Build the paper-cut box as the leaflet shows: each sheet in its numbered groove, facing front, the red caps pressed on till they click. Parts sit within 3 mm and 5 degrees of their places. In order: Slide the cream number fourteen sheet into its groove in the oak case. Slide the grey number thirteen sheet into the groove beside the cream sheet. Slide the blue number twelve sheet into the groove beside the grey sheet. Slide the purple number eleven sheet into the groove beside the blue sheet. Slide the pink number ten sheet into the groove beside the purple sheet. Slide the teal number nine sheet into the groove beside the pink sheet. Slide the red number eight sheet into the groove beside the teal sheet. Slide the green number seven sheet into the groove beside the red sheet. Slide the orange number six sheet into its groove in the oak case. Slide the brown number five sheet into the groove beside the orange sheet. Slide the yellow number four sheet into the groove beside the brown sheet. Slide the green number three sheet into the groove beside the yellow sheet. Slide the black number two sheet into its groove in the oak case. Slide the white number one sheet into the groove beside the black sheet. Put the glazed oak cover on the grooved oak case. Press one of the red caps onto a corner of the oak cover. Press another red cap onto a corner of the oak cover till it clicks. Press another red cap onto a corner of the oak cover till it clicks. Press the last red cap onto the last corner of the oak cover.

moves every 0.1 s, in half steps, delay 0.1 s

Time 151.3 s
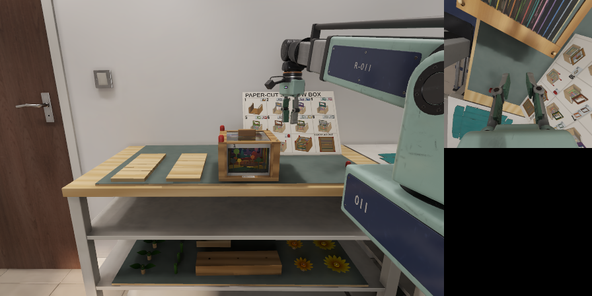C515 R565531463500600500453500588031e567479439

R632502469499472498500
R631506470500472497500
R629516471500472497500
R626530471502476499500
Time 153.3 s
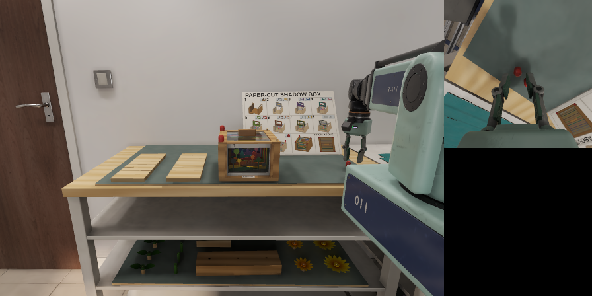C515 R616565451500600500431500572031e610507427

R499548498
R500534500
hold
hold
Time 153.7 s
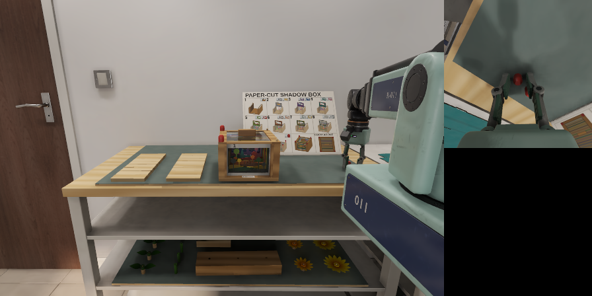C515 R616571451500600500431500572031e610512427

R500500500500500500469
hold
hold
hold
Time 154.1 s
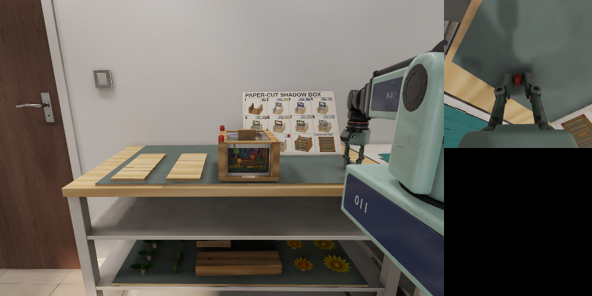C515 R616571451500600500431500572017e610512427

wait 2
R500496500500502500500
R500468500500512500500
R500434500500522500500
R497402500500530500500
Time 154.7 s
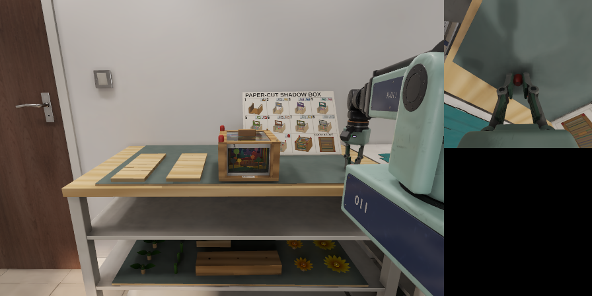C515 R616570451500600500432500573017e610511427

R493382498500532500500
R481374495500532500500
R467374490499534498500
R445384484499534498500
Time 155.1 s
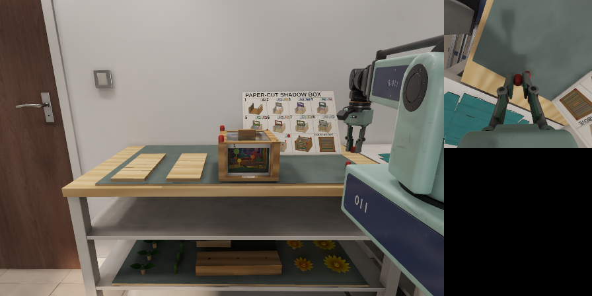C515 R615552451500600500446500584017e609496427

R426396479500534500500
R406416474500534500500
R390436469498534501500
R379460467498534501500
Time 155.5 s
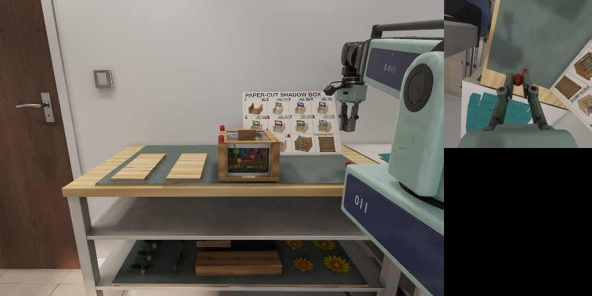C515 R602532447501600501465500594017e595480422

R372476465498534501500
R371490463501534502500
R371496463501534502500
R371500463500534503500
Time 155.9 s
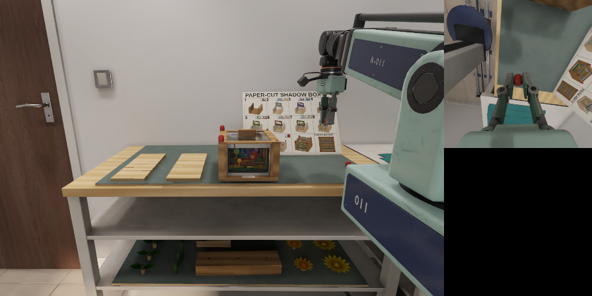C515 R583528442501600500482500598017e582477418

R371500463498532501500
R371500463498522501500
R372502465
R384508468
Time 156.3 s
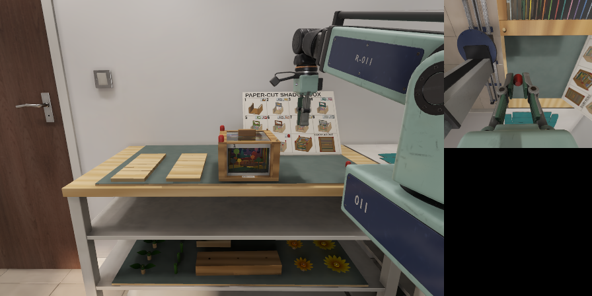C515 R562528436501600500500500600017e565477412

R404512473
R438512482
R468510492
hold
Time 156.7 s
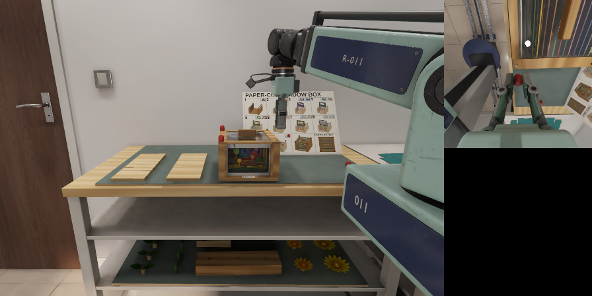C515 R545529432501600500502500600017e552479409

R497504500
hold
hold
hold
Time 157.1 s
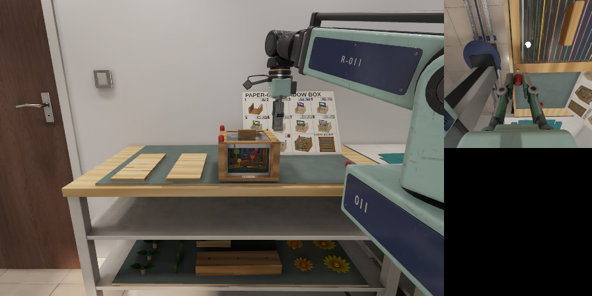C515 R543530431500600500502500600017e551479408

R500512500
R500524500
R500534500
R500536500
R500532500
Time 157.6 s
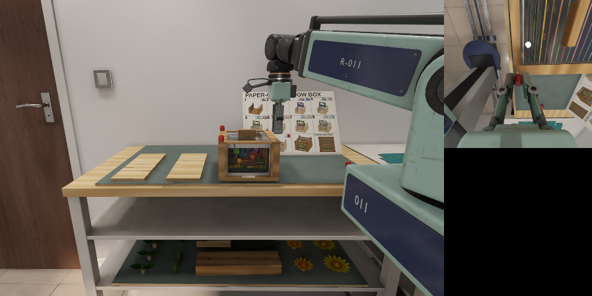C515 R543534431500600500502500600017e551483408

R500526500
R500522500
R500520500
R500514500
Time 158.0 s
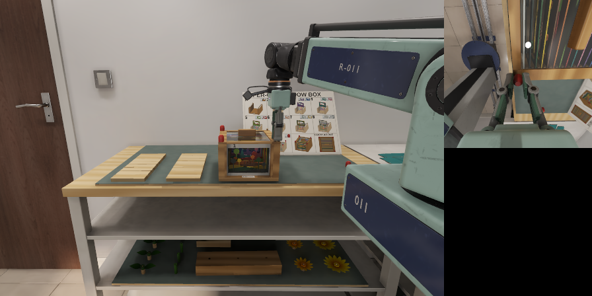C515 R543538431500600500502500600017e551486408

R500514500
hold
hold
hold
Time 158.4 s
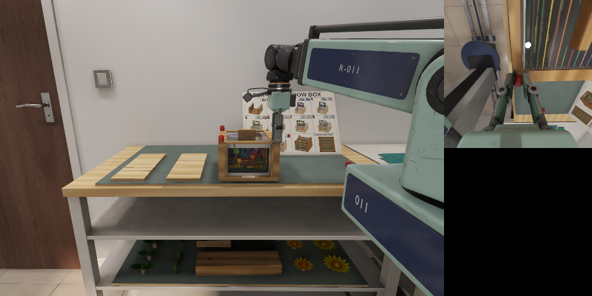C515 R543539431500600500501500600017e551487408

R500504500
R500498500
R500496500
hold
hold
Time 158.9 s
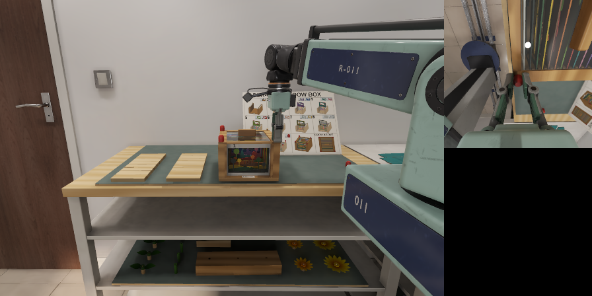C515 R543539431500600500502500600017e551487408

R500496500500500500515
hold
hold
hold
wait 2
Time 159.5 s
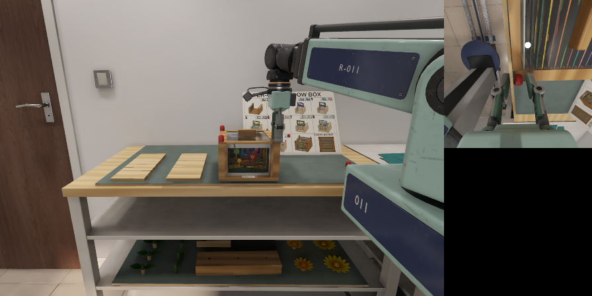C515 R543539431500600500502500600032e551486408

R500496500
R507472502
R519448508
R551448521
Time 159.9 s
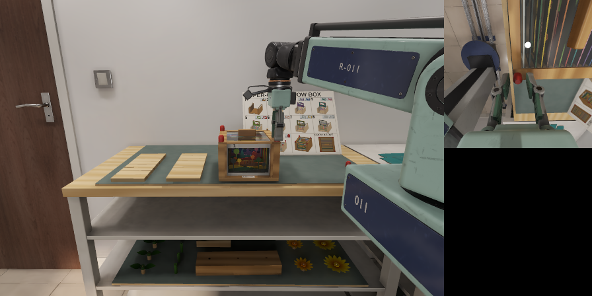C515 R544536431500600500502500600032e551485408

R584466534
R610486544
R621496548
R623498549
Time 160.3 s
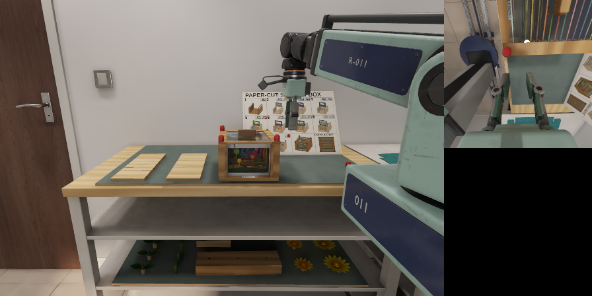C515 R558531437500600500502500600032e560480412

R623500549
R623500549
R622500550
R622502550
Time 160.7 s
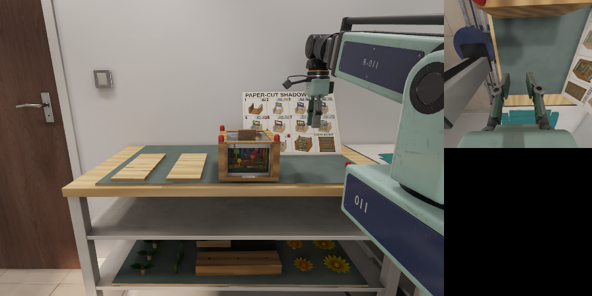C515 R581531446499600500502500600032e581479422

R622508550
R621520548
R617532546
R606554542
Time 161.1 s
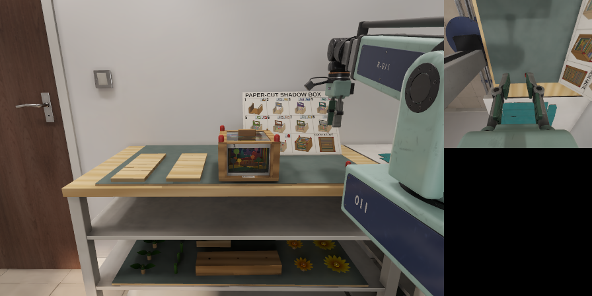C515 R601533455500600500502500600032e598481430

R595574538
R576594530
R557608522
R535612513
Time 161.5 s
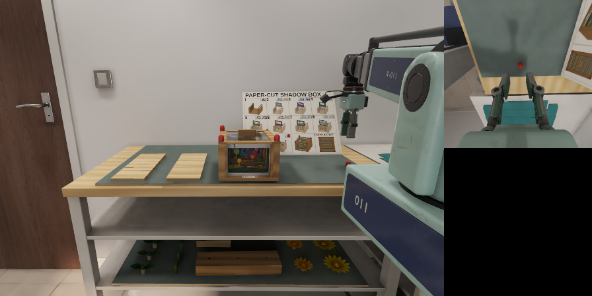C515 R614545460500600500502500600032e607489435

R520606507
R510574503
R503542500
hold
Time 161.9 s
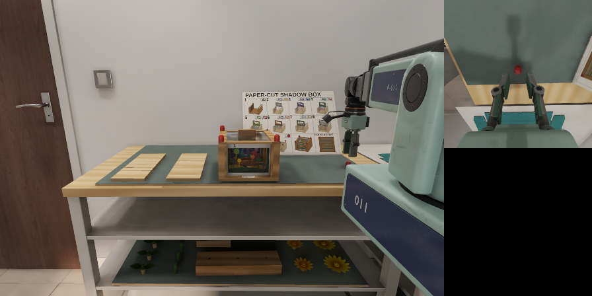C515 R618562461500600500502500600032e611504437

hold
R500502500
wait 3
R498516501
R498534501
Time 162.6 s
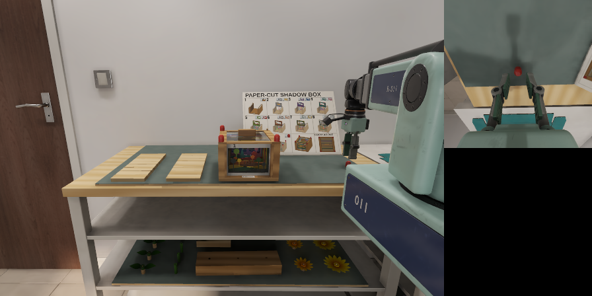C515 R618563461500600500502500600032e611505437

R498548501
R500548500
R500534500
hold
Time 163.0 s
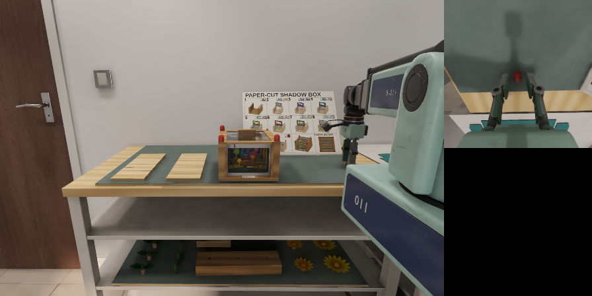C515 R618569461500600500502500600032e611510437

hold
R500500500500500500468
hold
hold
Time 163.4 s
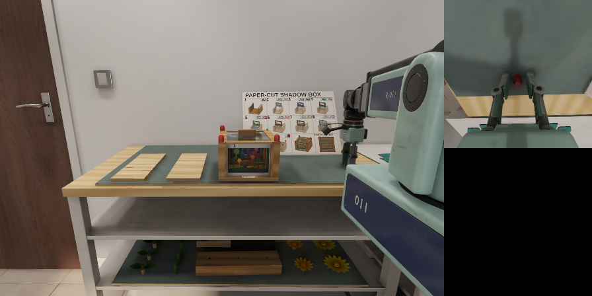C515 R618571461500600500502500600032e611512437

hold
hold
hold
R500494500
R500468500
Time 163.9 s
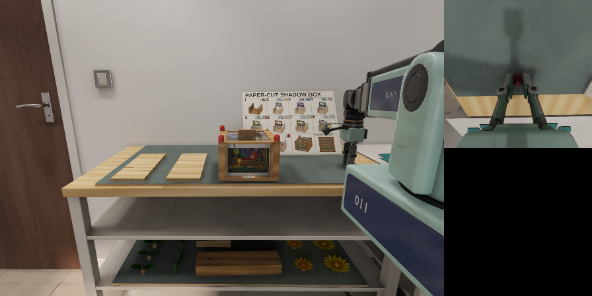C515 R618571461500600500502500600017e611512437

R500436500
R497402500
R494384502
R481374505
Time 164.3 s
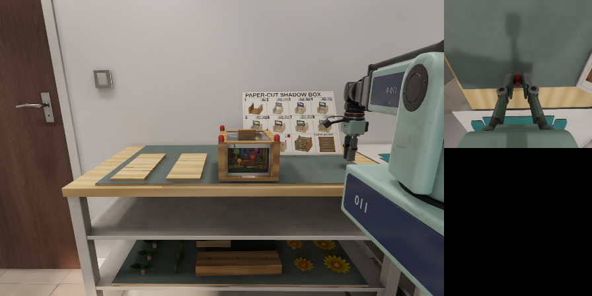C515 R617560461500600500502500600017e611501437

R468374507
R446384512
R425396515
R405418520
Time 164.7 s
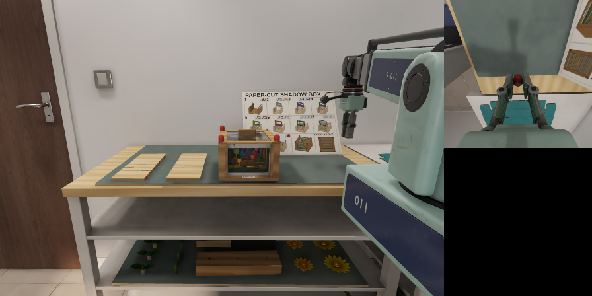C515 R611539463500600500502500600017e604484439

R390436524
R378460528
R372476528
R370490527
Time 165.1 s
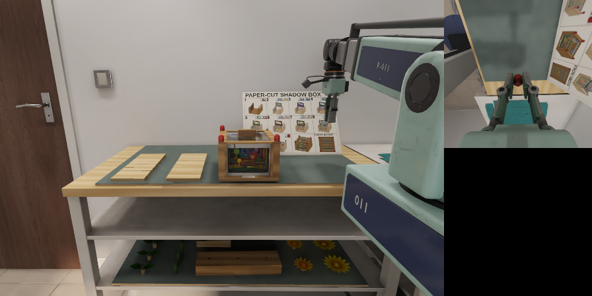C515 R596529466501600500502500600017e593478442

R370496527
R370498527
R368500529
R368500529
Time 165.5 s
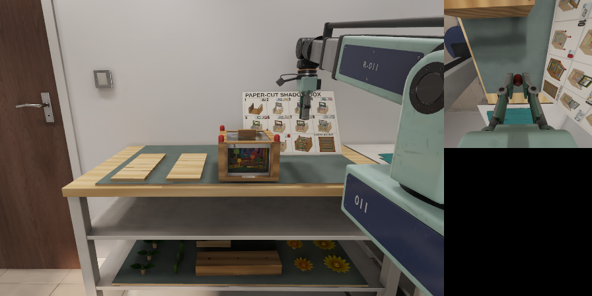C515 R574528471501600500502500600017e575476446

R371502526
R384506524
R402510520
R437512513
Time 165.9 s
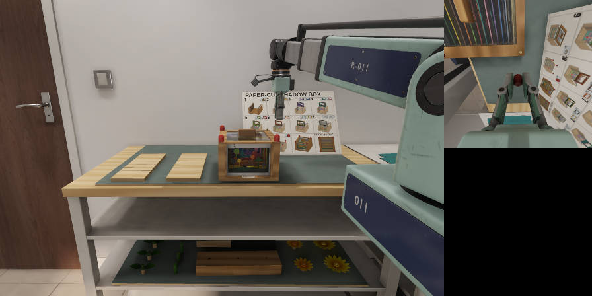C515 R550529476501600500502500600017e553477452

R468510507
hold
R498504501
R500502500
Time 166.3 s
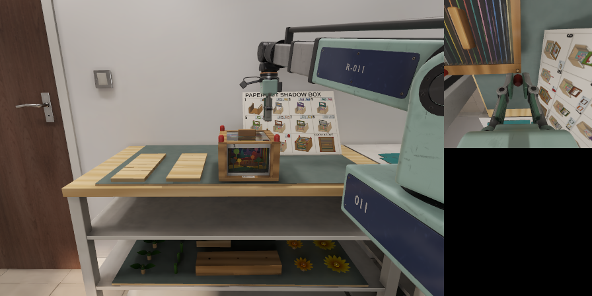C515 R544530477500600500502500600017e550478453

hold
hold
R499512498
R500524497
R500534497
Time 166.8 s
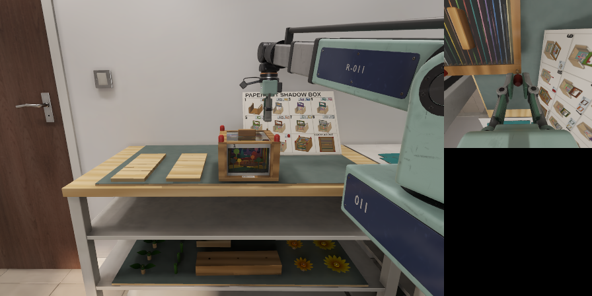C515 R544531477500600500502500600017e550479453

R500536500
R500532500
R500526500
R500522500
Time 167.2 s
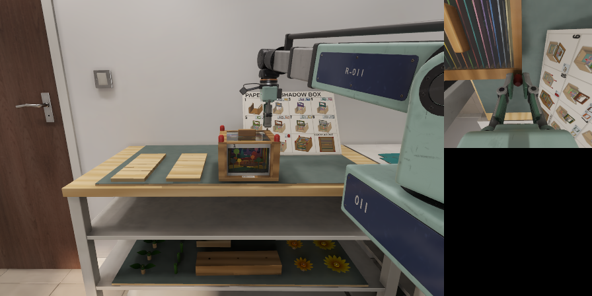C515 R544536477500600500502500600017e550483453

R500518500
R500516500
R500514500
hold
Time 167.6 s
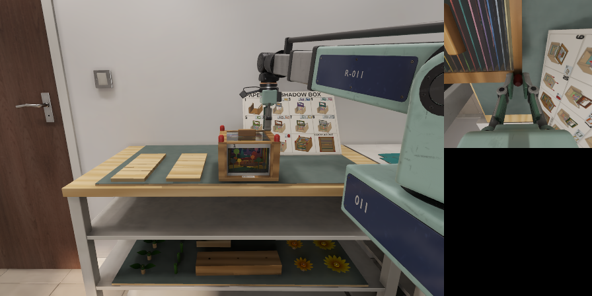C515 R544539477500600500502500600017e550485453

hold
hold
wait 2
R500504500
R500498500
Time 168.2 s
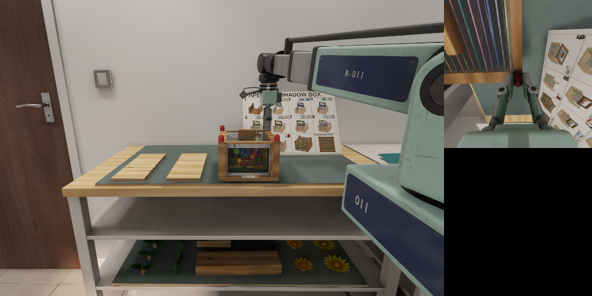C515 R544539477500600500502500600017e550486453

R500496500
hold
hold
R500496500500500500515
hold
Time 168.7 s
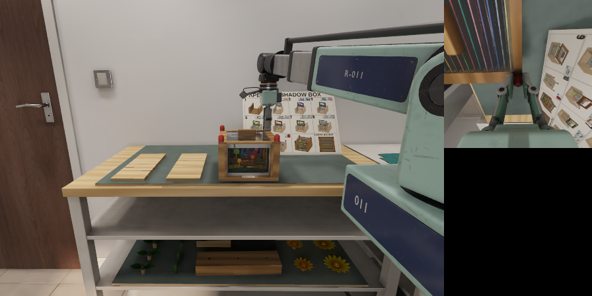C515 R544539477500600500502500600017e550485452

hold
hold
R500496500
R500470500
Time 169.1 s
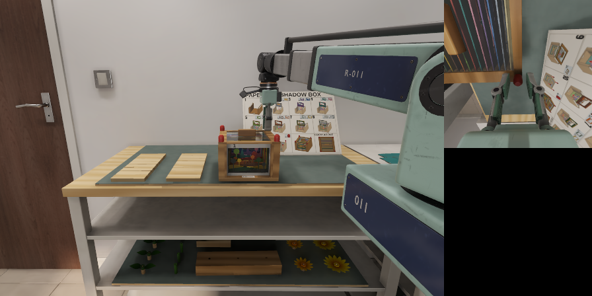C515 R544539477500600500502500600032e550485453

R500438500500500500535
R500406500
R500388500
R500394500
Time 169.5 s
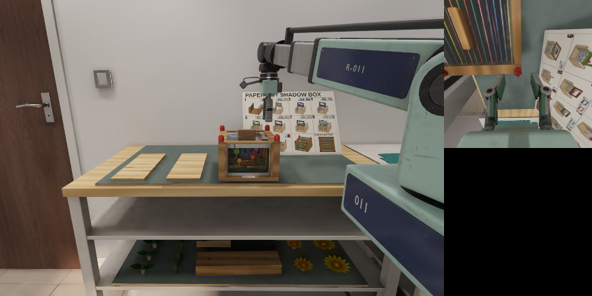C515 R544528477500600500502500600062e550478453

R500412500
R500444500
hold
hold
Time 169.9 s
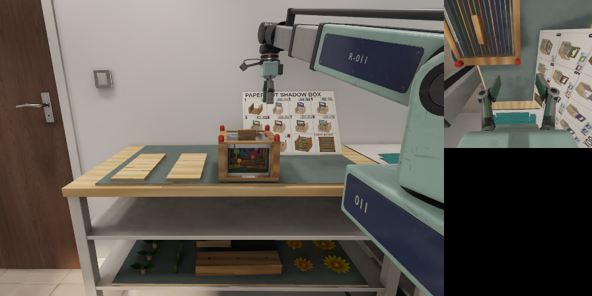C515 R544514477500600500502500600067e550464453

hold
hold
hold
hold
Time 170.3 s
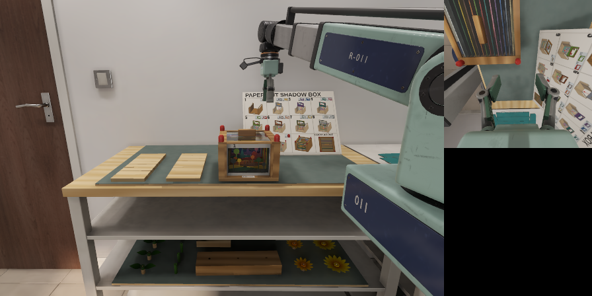C515 R544514477500600500502500600067e550464453

hold
hold
hold
hold
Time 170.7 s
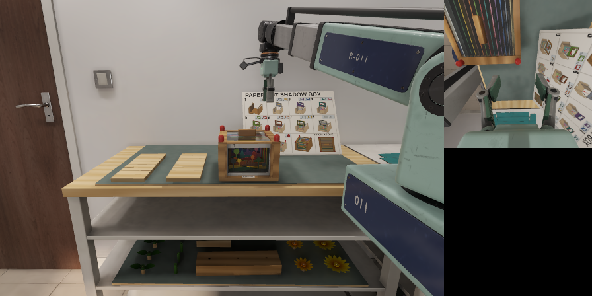C515 R544514477500600500502500600067e550464453

done
